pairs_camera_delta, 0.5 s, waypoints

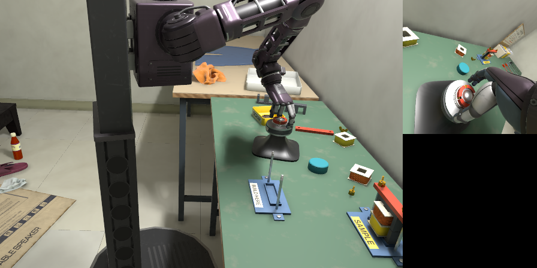R 255 -46 1085, -4 89 44, 51 40 -76, 71, tips 13 -4 104, 20 80 106, 6 80 106, -9 34 49, -18 34 44. Base. Camera 1338, 4 -89 -44

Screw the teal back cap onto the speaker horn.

position x=+0 y=+0 z=+0 rotation rx=-0.4 ry=-0.1 rz=+0.0 grip=+2 thumb thumb_x=-1 thumb_y=+0 thumb_z=+0 index index_x=+0 index_y=+2 index_z=+0 middle middle_x=+0 middle_y=+3 middle_z=+0 ring ring_x=+0 ring_y=+0 ring_z=+3 little little_x=+1 little_y=-2 little_z=+6 | base forward=+0 left=+0 turn_left=+0.0
